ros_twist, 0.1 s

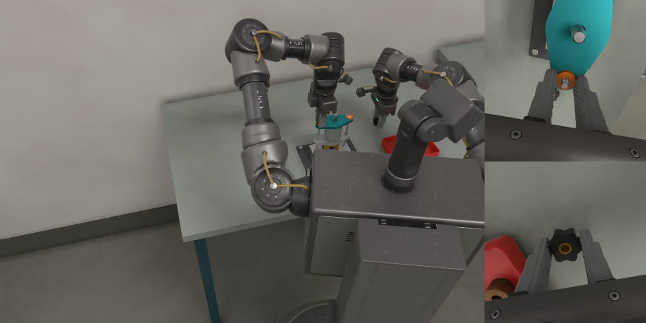R 655 -75 49, 0 0 -100, 96 27 0, 32. L 494 143 185, 0 0 -100, -94 -35 0, 21. Base. Camera -578 223 1172, 66 11 -74, 12 -99 -4

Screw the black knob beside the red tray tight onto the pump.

right_twist: {linear: {x: 0.000, y: 0.000, z: 0.000}, angular: {x: 0.00, y: 0.00, z: 0.00}}
right_gripper: {position: 0.023}
left_twist: {linear: {x: 0.000, y: 0.000, z: 0.000}, angular: {x: 0.00, y: 0.00, z: 0.00}}
left_gripper: {position: 0.036}
cmd_vel: {linear: {x: 0.000, y: 0.000}, angular: {z: 0.00}}
